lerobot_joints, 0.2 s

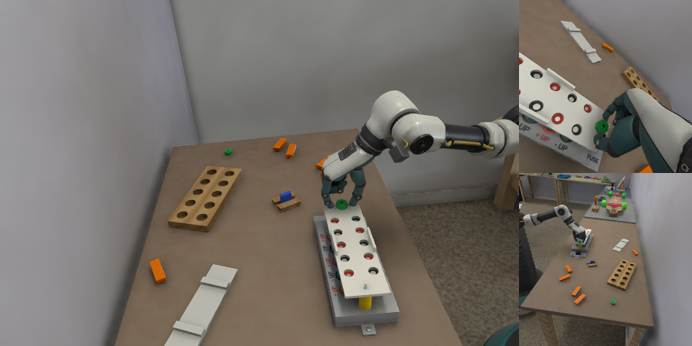R joints 34 9 77 -4 -75 18, 606 -338 97, -1 -2 -100, 94 -35 0, 19, tips 15 23 124, 15 71 126, 6 43 74, -10 40 66, -22 39 60. Torso joints 376. Base. Camera 986 292 667, -25 -80 -55, -93 36 -10
{"j1.pos": 33.6, "j2.pos": 9.1, "j3.pos": 77.3, "j4.pos": -4.2, "j5.pos": -75.0, "j6.pos": 17.6, "grip.pos": 19, "thumb_x.pos": 15.1, "thumb_y.pos": 23.2, "thumb_z.pos": 124.2, "index_x.pos": 15.1, "index_y.pos": 70.6, "index_z.pos": 125.6, "middle_x.pos": 6.0, "middle_y.pos": 43.1, "middle_z.pos": 74.0, "ring_x.pos": -9.6, "ring_y.pos": 39.9, "ring_z.pos": 66.0, "little_x.pos": -21.5, "little_y.pos": 38.9, "little_z.pos": 59.5, "t1.pos": 375.8, "forward.pos": 0.0, "left.pos": 0.0, "turn_left.pos": 0.0}

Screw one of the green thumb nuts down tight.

{"j1.pos": 34.6, "j2.pos": 16.4, "j3.pos": 77.7, "j4.pos": 21.1, "j5.pos": -75.8, "j6.pos": -11.9, "grip.pos": 16, "thumb_x.pos": 15.1, "thumb_y.pos": 26.2, "thumb_z.pos": 124.2, "index_x.pos": 15.1, "index_y.pos": 66.6, "index_z.pos": 125.6, "middle_x.pos": 6.0, "middle_y.pos": 43.3, "middle_z.pos": 74.4, "ring_x.pos": -9.7, "ring_y.pos": 40.1, "ring_z.pos": 65.6, "little_x.pos": -21.2, "little_y.pos": 39.0, "little_z.pos": 59.1, "t1.pos": 375.8, "forward.pos": 0.2, "left.pos": 0.1, "turn_left.pos": 0.0}
